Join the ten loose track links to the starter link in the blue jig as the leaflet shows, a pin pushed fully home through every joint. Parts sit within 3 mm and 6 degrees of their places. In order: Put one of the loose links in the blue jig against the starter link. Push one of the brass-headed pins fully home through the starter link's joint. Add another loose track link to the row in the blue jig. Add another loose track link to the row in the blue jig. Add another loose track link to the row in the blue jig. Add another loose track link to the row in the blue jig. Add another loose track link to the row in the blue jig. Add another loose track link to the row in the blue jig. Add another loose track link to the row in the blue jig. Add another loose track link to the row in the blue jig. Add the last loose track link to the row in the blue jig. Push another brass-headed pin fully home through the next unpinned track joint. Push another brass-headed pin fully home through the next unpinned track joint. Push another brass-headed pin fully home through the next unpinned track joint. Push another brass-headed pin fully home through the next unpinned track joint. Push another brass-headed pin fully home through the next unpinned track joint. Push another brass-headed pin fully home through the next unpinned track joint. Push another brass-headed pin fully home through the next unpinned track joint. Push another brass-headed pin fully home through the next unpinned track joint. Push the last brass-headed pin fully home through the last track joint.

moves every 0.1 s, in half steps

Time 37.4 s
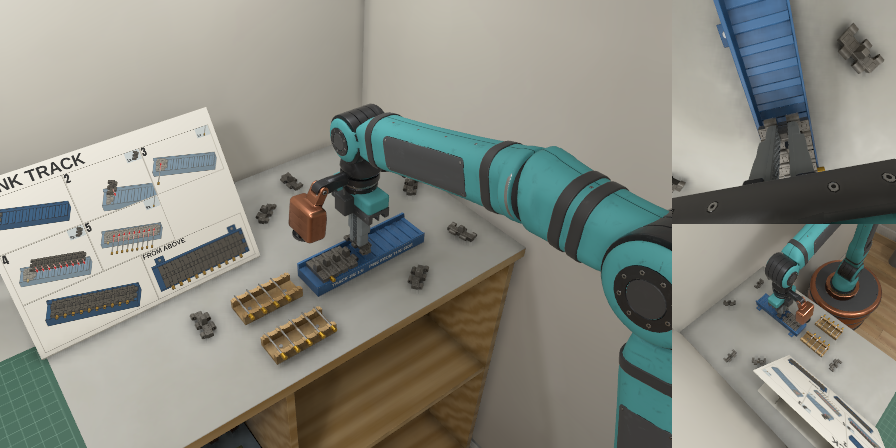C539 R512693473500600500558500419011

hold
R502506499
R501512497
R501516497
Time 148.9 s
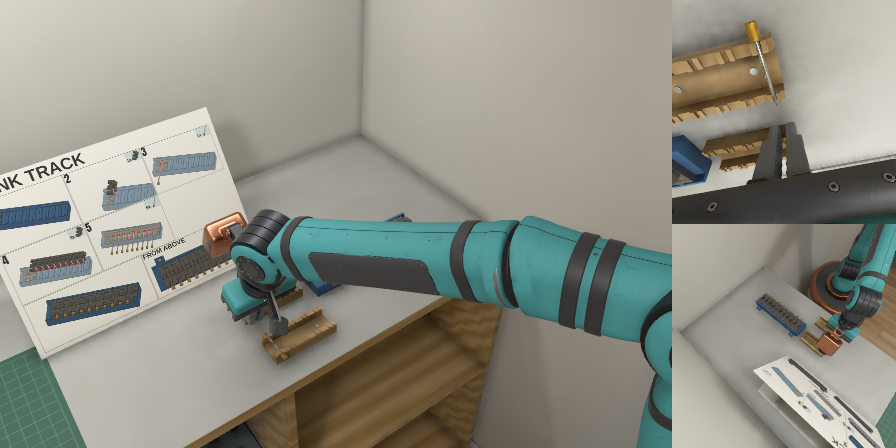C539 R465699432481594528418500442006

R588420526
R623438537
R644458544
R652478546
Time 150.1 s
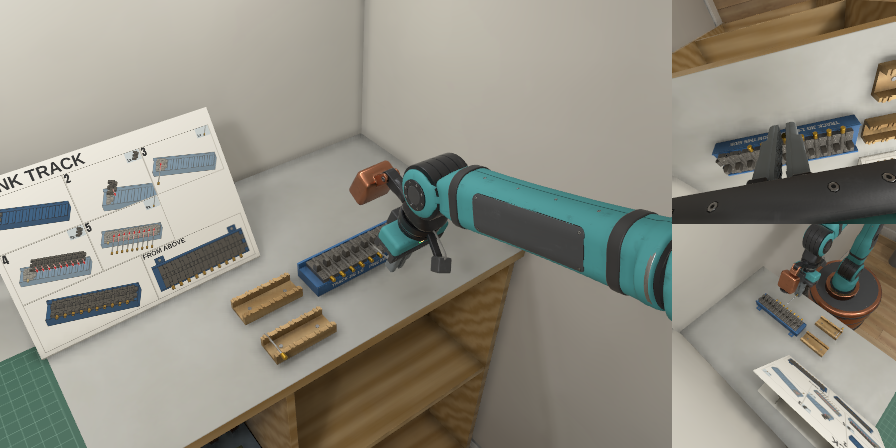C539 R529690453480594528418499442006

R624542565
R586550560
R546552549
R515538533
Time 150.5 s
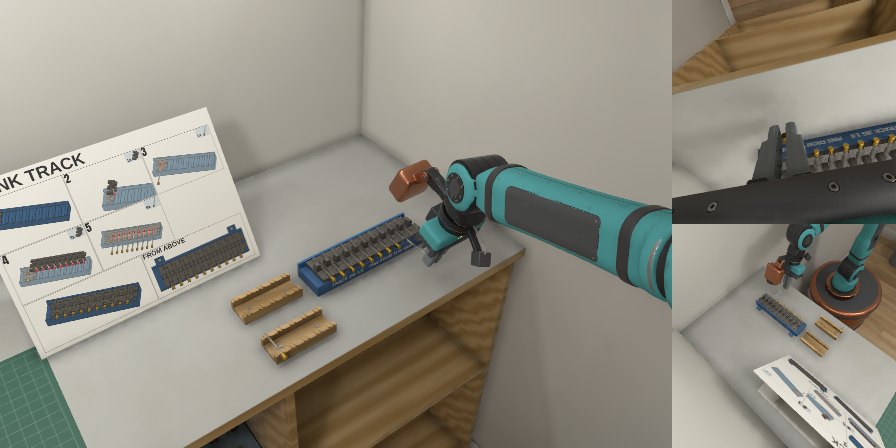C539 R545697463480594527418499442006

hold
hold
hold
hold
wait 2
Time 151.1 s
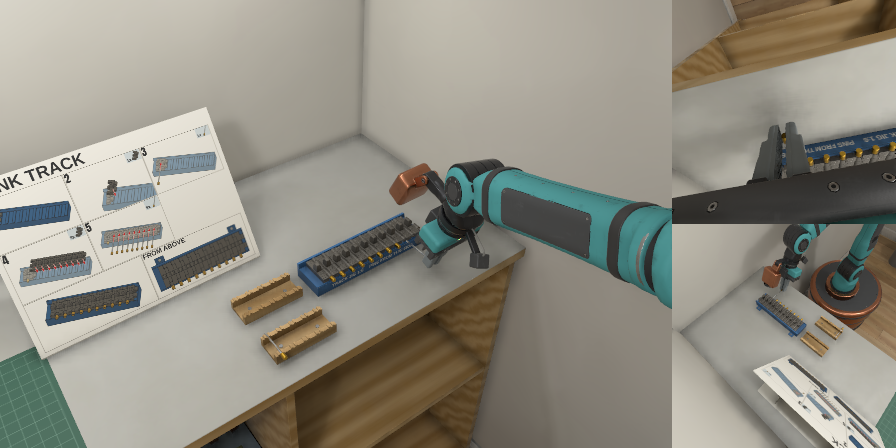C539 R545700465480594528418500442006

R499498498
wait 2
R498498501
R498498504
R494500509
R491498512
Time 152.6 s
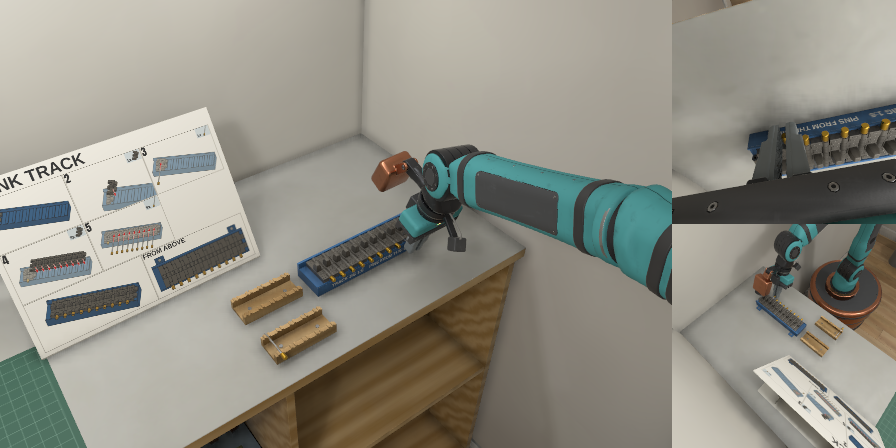C539 R537700476481594528418500442006

hold
hold
hold
hold
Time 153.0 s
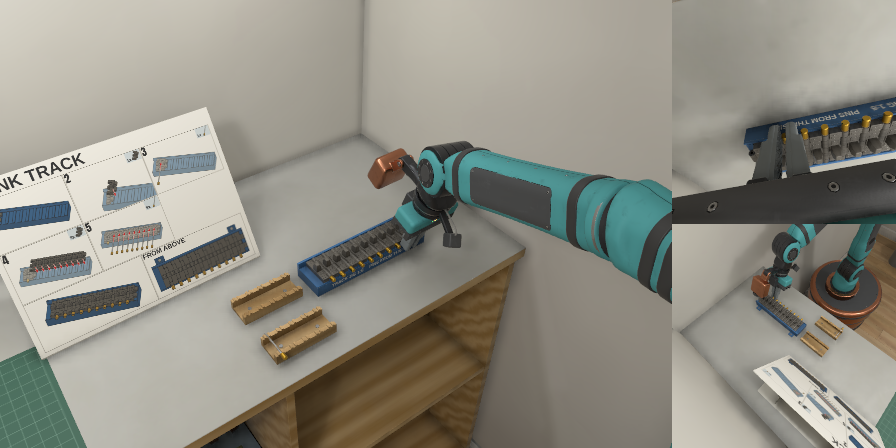C539 R536700478481594527418500442006

R499498503503500501510
R499498503503500501506
hold
R501498497500500500500
R501492497
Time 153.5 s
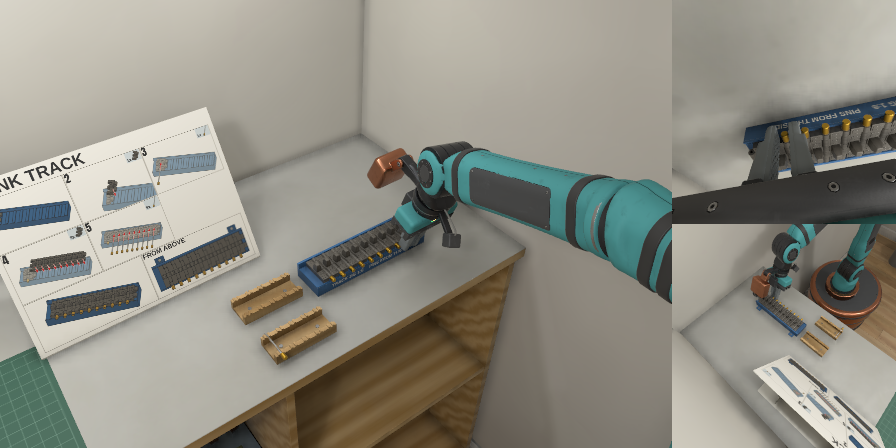C539 R536700478481594528418500442012

R503470486
R504442472500500500503
R486424438
R461422409
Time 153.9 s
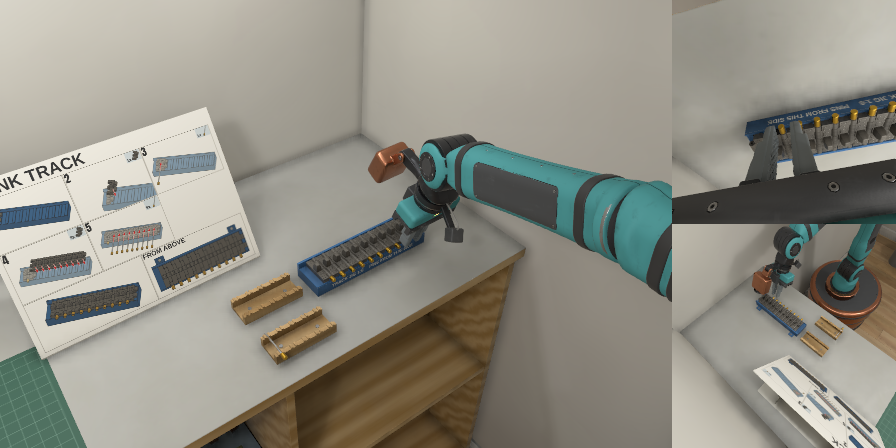C539 R536694475481594528418500442015

R434436383
R415452372
R404468369
R398478370
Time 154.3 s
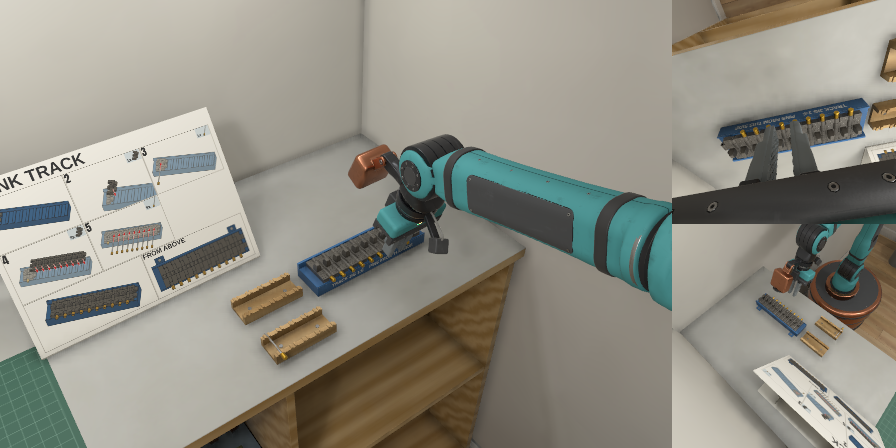C539 R524685456481594528418501442015

R393486371
R393490371
R391496372
R391498372
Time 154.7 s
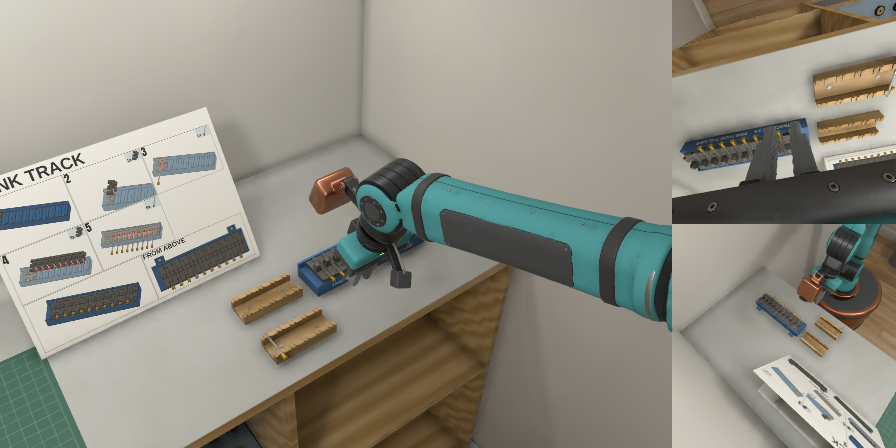C539 R508684436481594528418501443015

R390506373499498503500
R389514376
R391530383
R400546397
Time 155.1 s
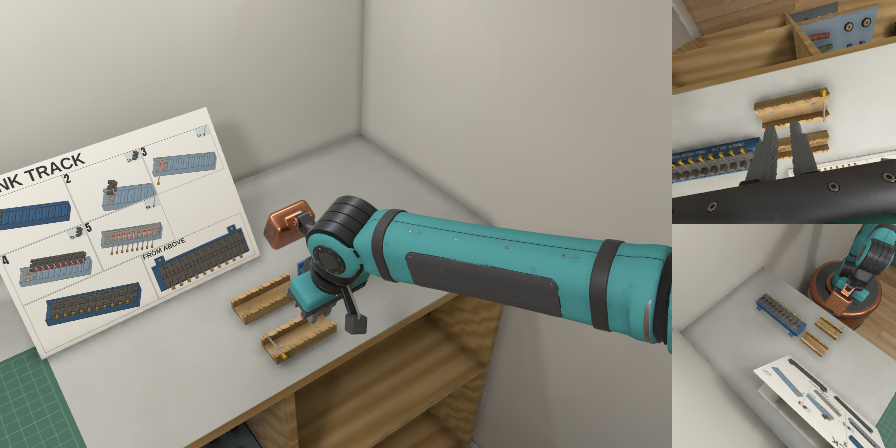C539 R491685417481594529419501442015

R423560427
R451564457
R475548482
hold
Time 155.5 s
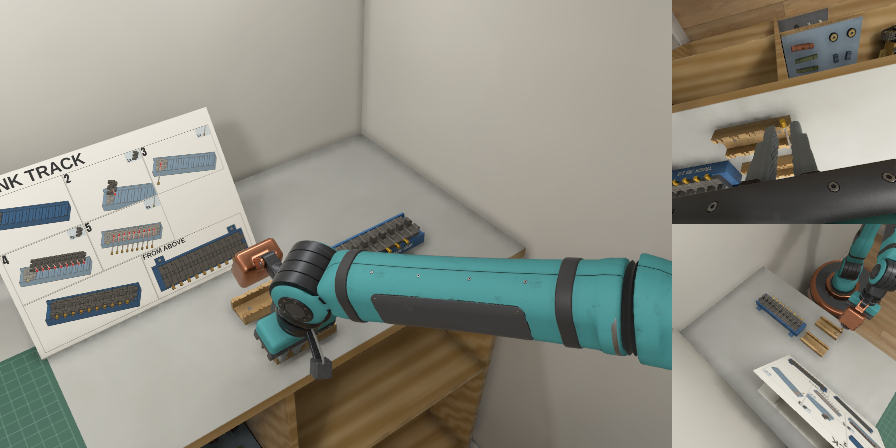C539 R481695408481594528419501442015

hold
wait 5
R503498498
hold
hold
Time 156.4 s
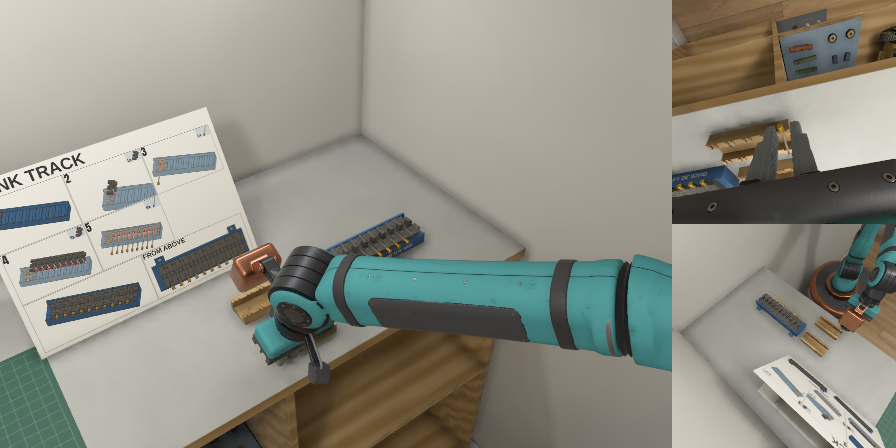C539 R480696408480594528419500442015

R504510507
R507522515500502500500
R505530516
R501528513
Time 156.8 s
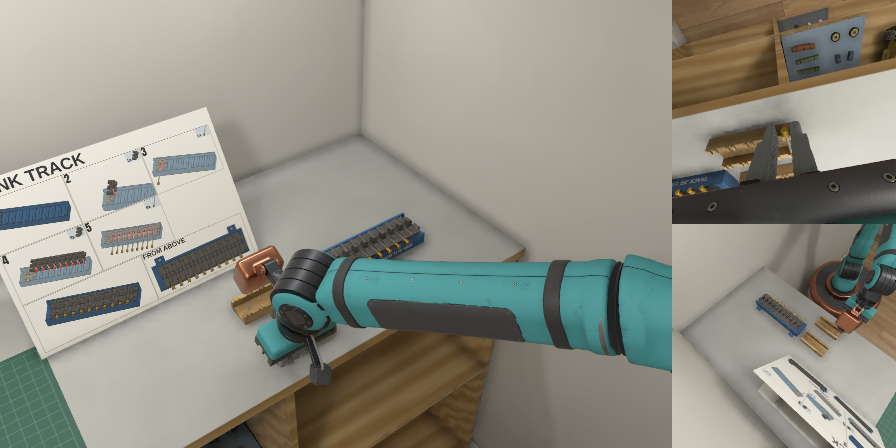C539 R481700410481594528418500442015

R500520507
R499512503
hold
R500500500
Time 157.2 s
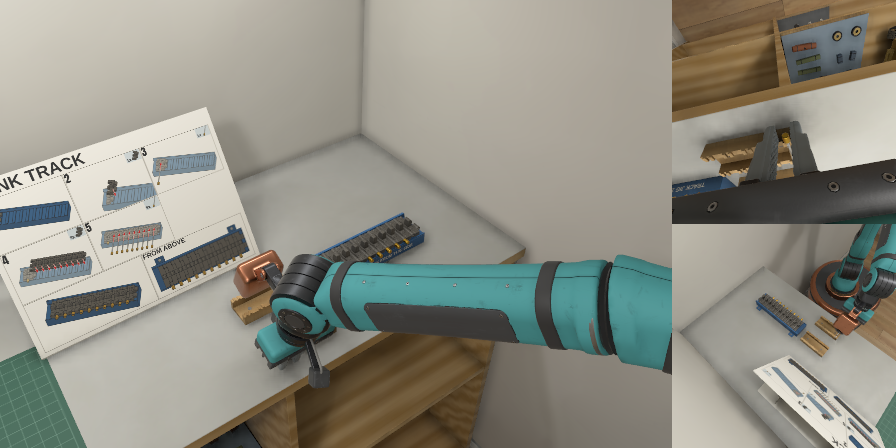C539 R480702410481594528418500443015

hold
R502498499501500502485
hold
hold
R502496499500500500500
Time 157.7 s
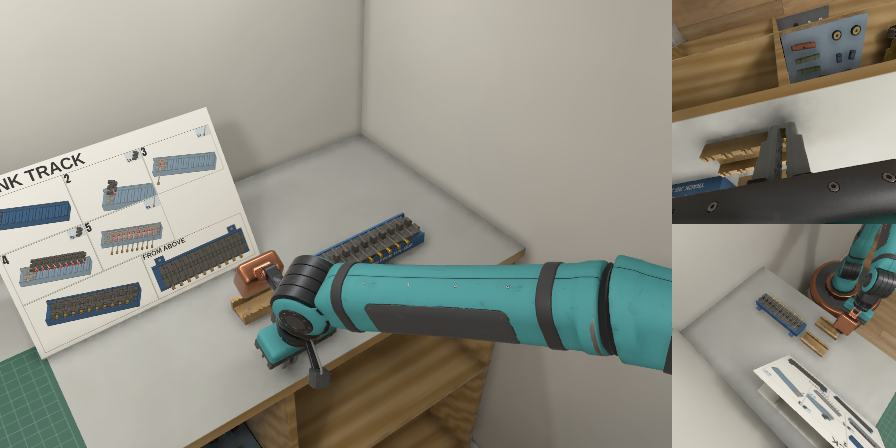C539 R480702410480594528418500443007

hold
hold
hold
R505468501
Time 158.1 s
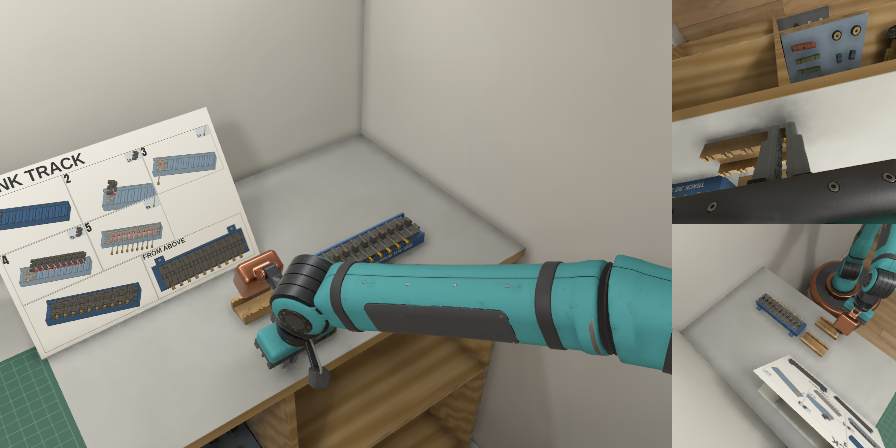C539 R480702410480594528418500443007

R517438508
R547418530
R582418553
R611440575
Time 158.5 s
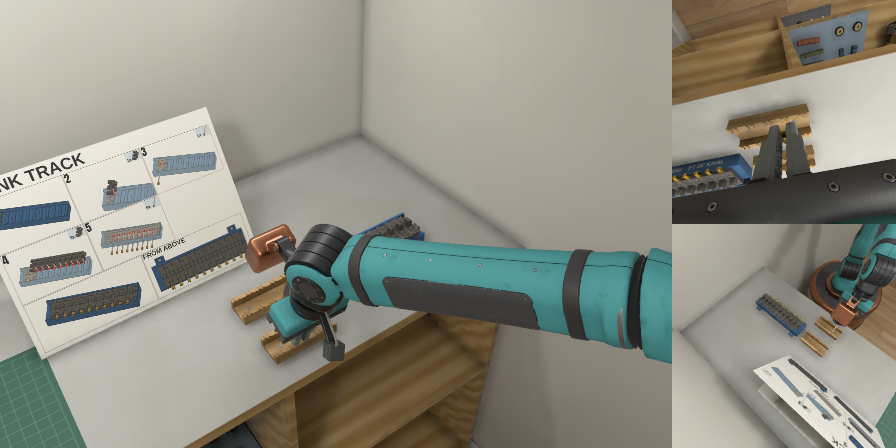C539 R487691416480594528418500442007

R628460586
R635480591
R638492592
R641500592
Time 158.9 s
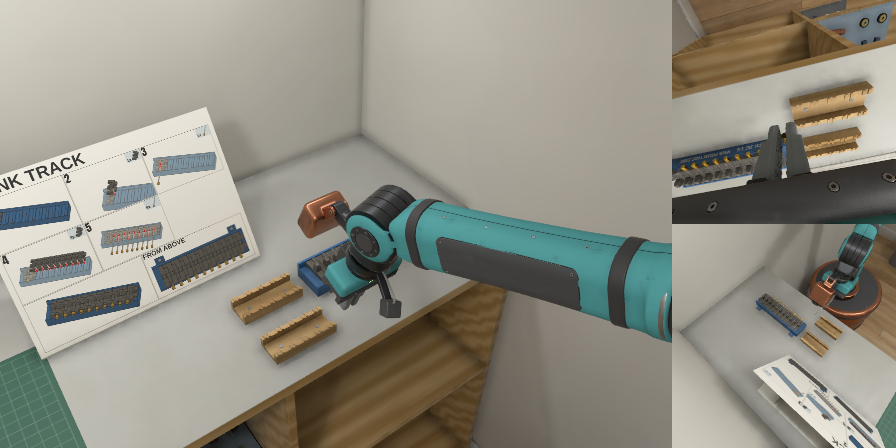C539 R507688430479594527418499442007

R642506594
R640510595
R638512596
R635516598
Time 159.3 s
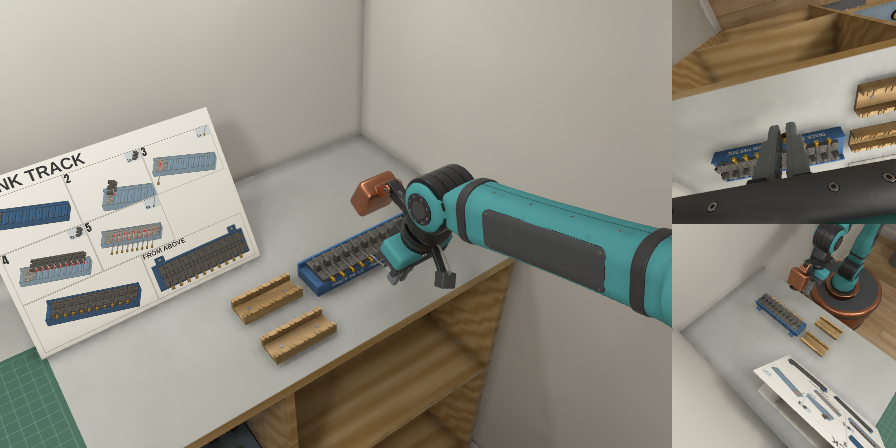C539 R529689445479594527418499442007

R631522600
R620534605
R605544603
R570550588
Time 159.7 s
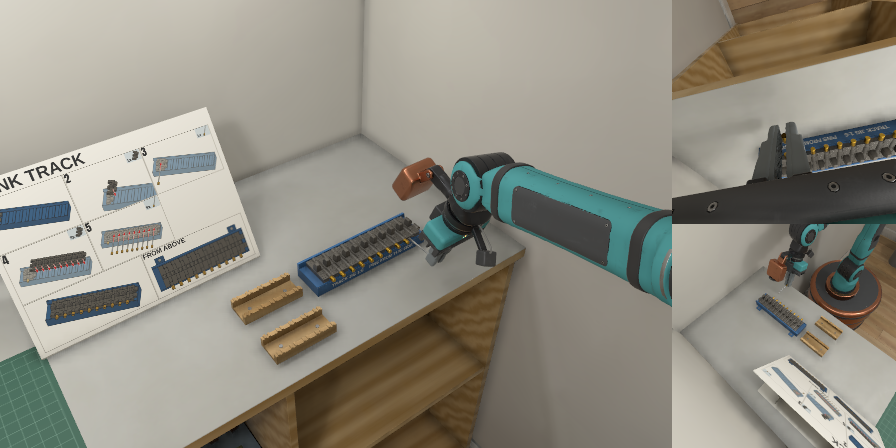C539 R547694461479594527418499442007

R536550567
R511536540
hold
hold
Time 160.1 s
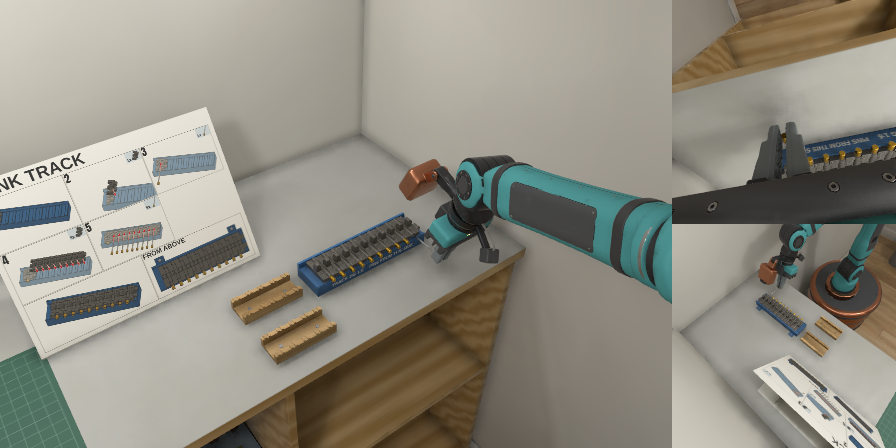C539 R549700468480594528418500443007

R500500500
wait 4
R499498498
hold
hold
R498498501
R497498502
